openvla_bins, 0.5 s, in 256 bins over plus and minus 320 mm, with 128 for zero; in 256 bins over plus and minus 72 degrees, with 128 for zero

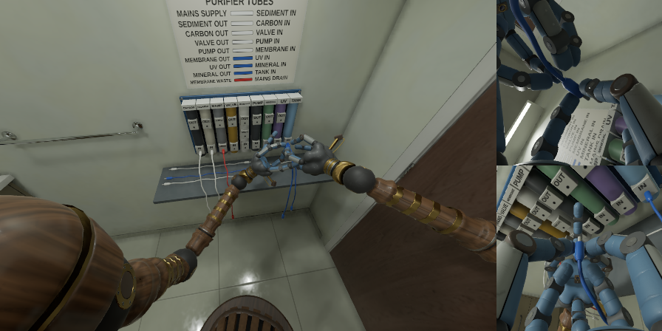R 194 -72 714, -48 -41 78, 5 87 48, 32, tips 0 -26 177, 26 0 177, 0 26 177, -25 0 177. L 163 -83 754, 74 -59 -31, 62 44 64, 7, tips 0 14 178, 116 0 177, 0 -13 178, -116 0 177. Base. Head 15 44. Camera 1587, 0 -72 -70

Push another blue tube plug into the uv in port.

122 129 134 128 128 128 34 128 129 129 127 128 129 128 127 129 128 128 129 128 128 128 128 128 128 0 128 128 128 128 128 128 128 128 128 128 128 128 128 128 128 128 128
